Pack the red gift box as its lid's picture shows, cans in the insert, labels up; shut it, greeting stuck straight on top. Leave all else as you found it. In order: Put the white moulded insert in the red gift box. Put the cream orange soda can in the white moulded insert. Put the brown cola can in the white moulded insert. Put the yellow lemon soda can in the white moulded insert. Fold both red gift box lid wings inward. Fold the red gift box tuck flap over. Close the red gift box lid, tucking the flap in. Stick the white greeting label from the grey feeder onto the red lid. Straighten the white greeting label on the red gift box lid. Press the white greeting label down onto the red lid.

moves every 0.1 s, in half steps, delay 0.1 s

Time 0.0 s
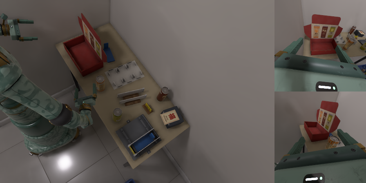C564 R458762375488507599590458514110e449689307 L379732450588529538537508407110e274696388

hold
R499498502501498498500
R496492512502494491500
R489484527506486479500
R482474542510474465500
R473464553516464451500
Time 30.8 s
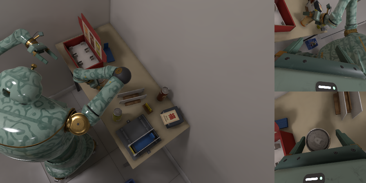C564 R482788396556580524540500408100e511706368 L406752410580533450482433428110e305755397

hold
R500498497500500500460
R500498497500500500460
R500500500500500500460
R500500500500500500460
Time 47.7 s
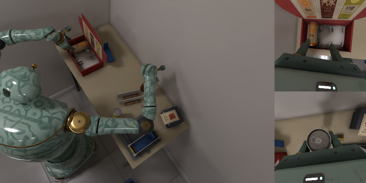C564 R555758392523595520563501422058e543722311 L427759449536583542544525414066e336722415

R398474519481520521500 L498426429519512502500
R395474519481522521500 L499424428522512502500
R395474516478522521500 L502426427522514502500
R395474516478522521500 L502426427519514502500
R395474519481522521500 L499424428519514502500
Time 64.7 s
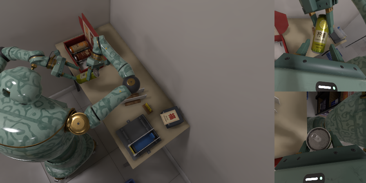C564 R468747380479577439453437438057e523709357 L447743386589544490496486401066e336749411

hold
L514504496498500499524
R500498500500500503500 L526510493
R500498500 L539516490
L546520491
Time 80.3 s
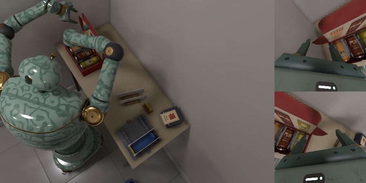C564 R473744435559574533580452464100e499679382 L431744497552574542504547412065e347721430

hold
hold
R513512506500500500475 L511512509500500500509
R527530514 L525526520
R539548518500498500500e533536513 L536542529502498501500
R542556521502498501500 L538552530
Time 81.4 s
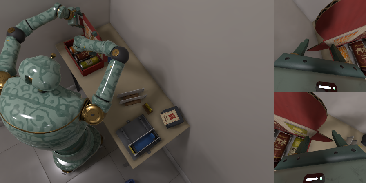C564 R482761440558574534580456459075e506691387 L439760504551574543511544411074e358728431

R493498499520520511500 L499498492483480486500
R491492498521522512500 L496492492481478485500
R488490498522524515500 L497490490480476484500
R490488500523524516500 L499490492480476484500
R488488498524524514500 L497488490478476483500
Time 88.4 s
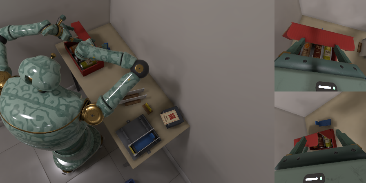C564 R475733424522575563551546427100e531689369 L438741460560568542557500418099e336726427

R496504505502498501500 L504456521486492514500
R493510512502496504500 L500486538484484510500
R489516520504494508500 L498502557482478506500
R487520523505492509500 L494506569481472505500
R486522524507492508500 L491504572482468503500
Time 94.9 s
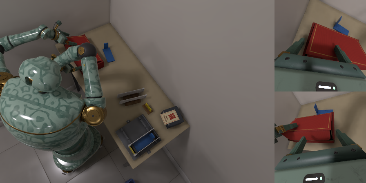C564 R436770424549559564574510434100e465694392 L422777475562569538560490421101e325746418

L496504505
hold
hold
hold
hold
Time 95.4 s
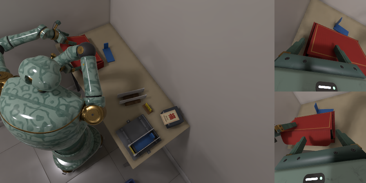C564 R436773424549559564574510434100e464695392 L422777475562568539562487423099e324747418

hold
R500512500499500502500 L498500499499492502500
R500524497498500503500 L498498496498484503500
R500534500496500505500 L498494496496482502500
R502536501496500505500 L500492497494484501500
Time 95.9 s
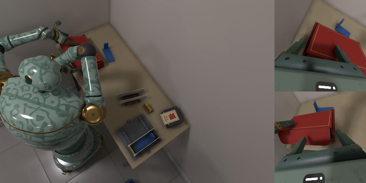C564 R435777424548561563574510434100e465699394 L421777475557570543569487429099e325746418

R508528503498498506500 L501492498496490502500
R514518508499496507500 L503492500
R518512512 L504494501500500500503
R520510513500498503500 L502496501500500500500
R518510512 L500498500
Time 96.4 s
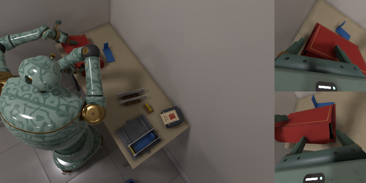C564 R438782427544564563575512435100e469702396 L422775475555571544572486432102e326745419

R517510511501500498500
R515508510
R512508507501502498500 L500502500
R511506506501502498500
R509504505502502497500 L498504499
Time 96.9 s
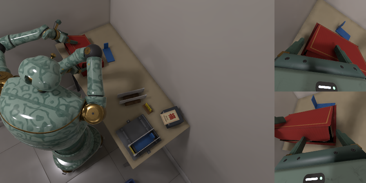C564 R442785429544563565576513436100e472703396 L422775475555571544572486432102e326745419

hold
hold
hold
R503504500500504497500 L498506499
R501508498498506496500 L495510496
R500510497498508493500 L494512495
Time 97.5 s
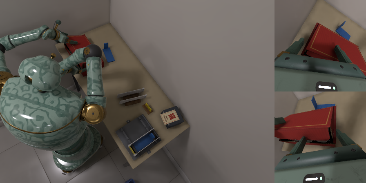C564 R442785429545561565576512436100e470704396 L421776475555571544572486433103e326746419

R498508496498510493500 L494512495
R498506496498510493500 L495512496
R498504496499510494500 L497512498
R500504497
L500504497
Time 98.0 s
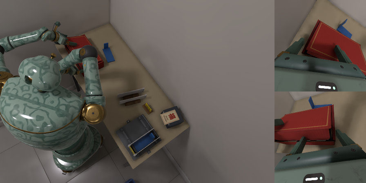C564 R441787428553560561572507431100e465706396 L420779474555571544572486433103e324747418

R503500500498502499500
hold
hold
R498490493 L500502500
R491480485
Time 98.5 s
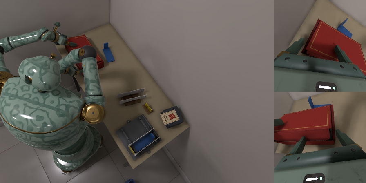C564 R440787428553560560572506431100e464706396 L420779474555571544572486433103e324747417

R483474479 L498506499
R479468478 L497508498502502501500
R485466483 L496510499503504502500
R490466490 L497512500503506505500
R497468498 L500516500505512509500
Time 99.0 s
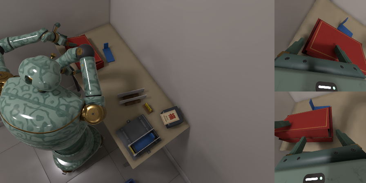C564 R437779423553560560571506430100e462700394 L419781474555571544571487431103e324748417

R500468503 L502516501506518512500
R501470506 L500516503504520514500
R502474507 L502514501506516512500
R502478507 L501518498504512511500
R501480506 L500518500502508507500
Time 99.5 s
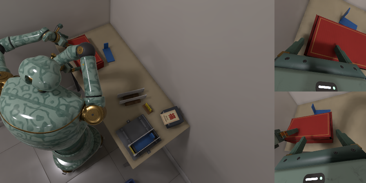C564 R437772424553560560571506430100e464695392 L419785474554574539561497421102e326747418

R502482504 L499518502501504506500
R503482505 L497518500501502506500
R503486505 L498516499502502504500
R502490504 L498512499502502504500
R499494502 L495500496
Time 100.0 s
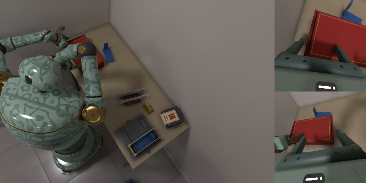C564 R437767426553560560571506430100e466692391 L419789474553576538559500419102e327747419

L491486493
L482456488
R500498497 L477426484
L478428483
L484444485
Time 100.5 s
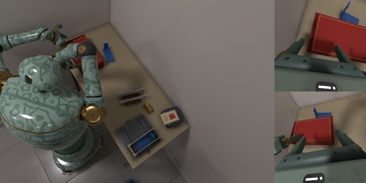C564 R437767426553560560571506430100e466692391 L415778471552577538559501419102e321741417

L492468491
L497490498
hold
L500498500
hold
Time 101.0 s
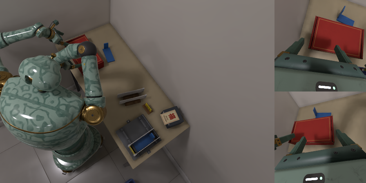C564 R437767426553560560571506430100e466692391 L413773470552577538558501419102e320739417

hold
R501500498 L501498498
L503498500
hold
L501500498
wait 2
B500499497
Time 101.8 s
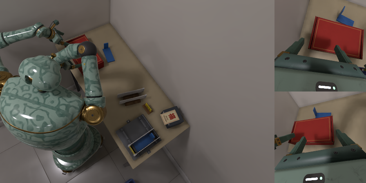C564 R437767426553560560571506430100e466692391 L414773470552577538558501419102e321739417

B498495488
B496489477
R505498497 B493483465
B491479454
B489475444
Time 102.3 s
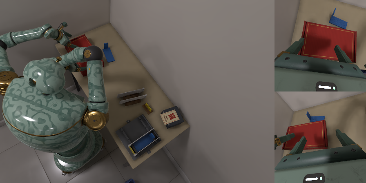C564 R451767420558560555565506424100e474692385 L431773466555577533551501414102e331740420

B487471436
B486469431
B485467426
B484466423
B484466424
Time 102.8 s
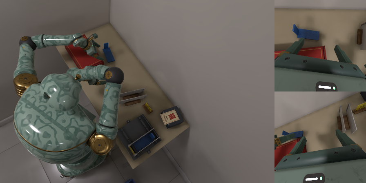C564 R492767393571560536541506409100e506692350 L486773442562577517525501403102e380739427

B484466424
B485468428
B487470435
B489474444
B490478452
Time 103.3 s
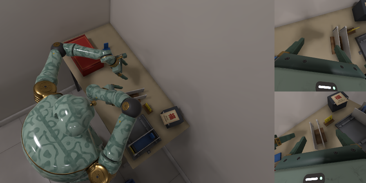C564 R521767358578560517517506402100e524692314 L528773408564577500500501400102e422739420

B492483461
B495488473
B498494486
hold
hold
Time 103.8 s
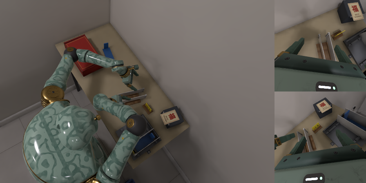C564 R529767345580560510508506401100e528692300 L540773394564577495491501400102e435739416

hold
hold
hold
hold
hold
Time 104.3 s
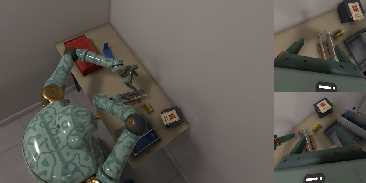C564 R529767346580560510508506401100e528692301 L540773394564577495491501400102e435739416

R513498490499498502500 L507498485504504501460
R529496477499494502500 L517498470510508500460
R551492461498490503500 L526498452517512501460
R564490451496488505500 L531498438522516502460
R575490445496488505500 L539496429526518503500
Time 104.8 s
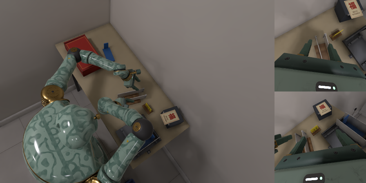C564 R539766339577562514515505401100e538688291 L545773385563578498482512402025e444739414

R579490443495486506500 L540496424527520501500
R581490440495486506500 L542498421527520501500
R580490438495486506500 L542498421529520502500
R580488438496486505500 L541496423529520502500
R580488438496486505500 L541496423527520501500
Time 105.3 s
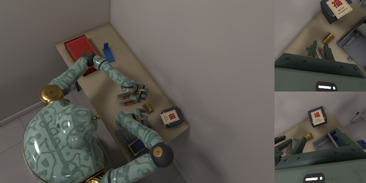C564 R558763324571567521527502404100e553685269 L555772366561579507466534412024e462735408

R583488438495486506500 L539498426527520501500
R581490440495486506500 L536500432527520501500e567460448
R580490438495486506500e511516371 L533504437529522502500e561446446
R578488437496486505500e499520376 L528508446529522502500e552446444
R577488439496486505500e496538379 L525512453527520501500e544462445
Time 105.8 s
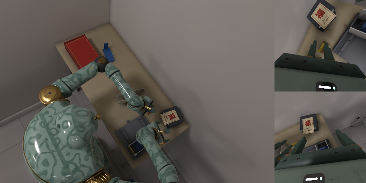C564 R582761306563572529542500409100e561689227 L567773346562577517448556436024e484722391

R577488441497486508500e496560387 L522514459526520503500e538470446
R575490445497486508500e493566403 L523516462526520503500e535472446
R567492448496488505500e490558426 L521518463527520501500e532480447
R550492460496490502500 L517516465524520502500e527484450
R531494474497494500500 L515514471522518502500e524482450
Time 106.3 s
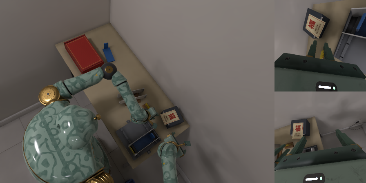C564 R601759293555576534552500415100e560703204 L573778336564573524437568462024e494716376

R516496487 L512510479517512501500e517484460
R504498495500500500500 L507506485513508500500
L505502491
hold
hold
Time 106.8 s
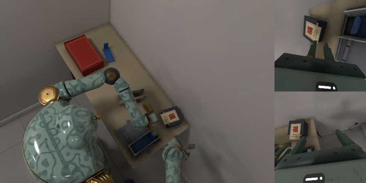C564 R603758291554577534553500415100e559704203 L575780332566571527435571473024e497714370

hold
hold
hold
R499498502 L497500500
L496500502
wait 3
L512510504500502500500
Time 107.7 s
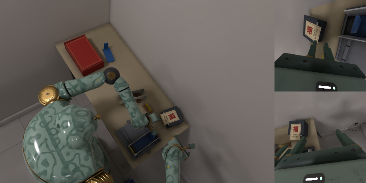C564 R603758291555577534553500415100e559704203 L575780333566571527435571473024e497714370

L528524510
L538534513500502500500
L543536514500504500500
L542530515
L537522514
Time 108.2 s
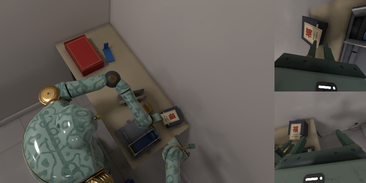C564 R603758291555577534553500415100e559704203 L584788336566571525434570475024e499723368

L530506511
L522490507
L515480504
L509476502
L506484502
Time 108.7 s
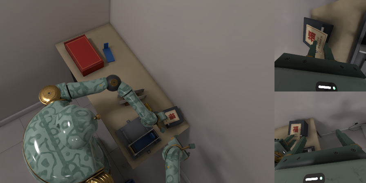C564 R603758291555577534553500415100e559704203 L590787338566571525434570475024e499724365

hold
hold
L500500500501500498476
hold
hold
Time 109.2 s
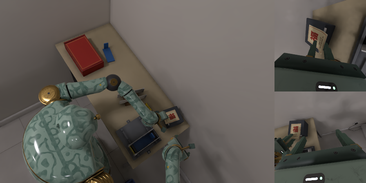C564 R603758291555577534553500415100e559704203 L590786338566571525434571475009e499723365

hold
L502504501
hold
hold
L506490502
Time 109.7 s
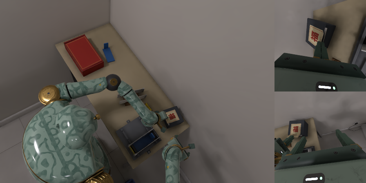C564 R603758291555577534553500415100e559704203 L591785338567570525434571475000e499723366

L510474503
L513458506
L512456504
L510454503
L512454504
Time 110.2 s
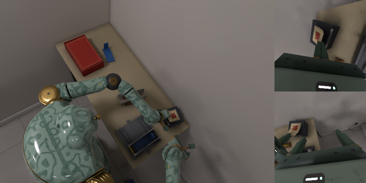C564 R603758291555577534553500415100e559704203 L593777339566571525434571475000e499718365

L512456504
L509454505
L506446502
L498442503
L480440509
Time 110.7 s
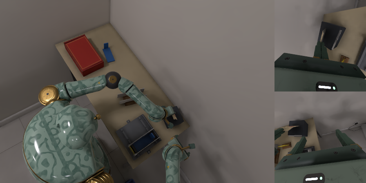C564 R603758291555577534553500415100e559704203 L596764340566570525434571475000e498711364

L460446522
L438466543
L422490563
L415500571499498502500
L414502572
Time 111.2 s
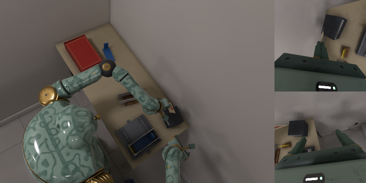C564 R603758291554577534553500415100e559704203 L581755351567570525434571475000e486701383

L415504571
L413504571
L411504573499498502500
L413504571
L415504571500498503500
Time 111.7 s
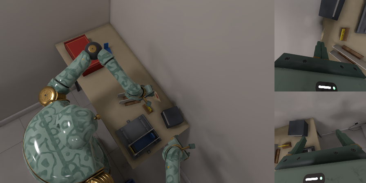C564 R603758291554577534553500415100e559704203 L560755368566571525434571474000e470699399

L414502572
L413502571500496500500
L411504570
L412504568
L413504571500496503500
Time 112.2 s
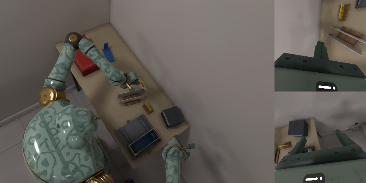C564 R603758291554577534553500415100e559704203 L535756388566570527435571473000e436703414

L414504569
L412504568499496502500e382530503
L410502569499494502500
L411502567
L411504567502494501500
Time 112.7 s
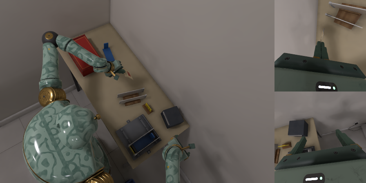C564 R603758291554577534553500415100e559704203 L511756407564571529436570470000e404713414

L411504567502494501500
L411502567500494500500
L411502567500492500500
L410502569500492503500
L409502566500492503500e440560450
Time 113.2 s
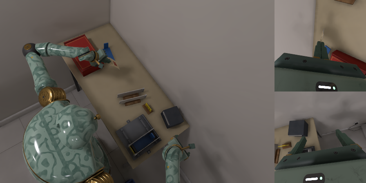C564 R603758291554577534553500415100e559704203 L487757425563571532438571467000e379731402

L409502566500492500500e447556448
L411502567500492500500e459548452
L411502567502492501500
L408502567502492501500
L408502567499492502500e477518468
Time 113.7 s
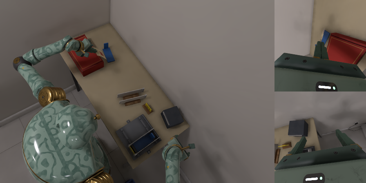C564 R603758291554577534553500415100e559704203 L463757443561570537440571463000e368743389

L412502565500492500500e484516475
L420508559502494501500e488510480
L429514551502494501500e490506484
L458526530e493510487
L486532512
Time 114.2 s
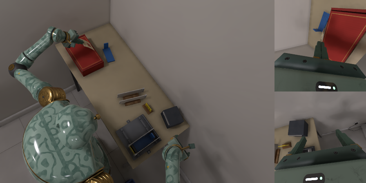C564 R603758291555577534553500415100e559704203 L441760458559570540442571460000e365746384

L499522502
hold
hold
hold
hold
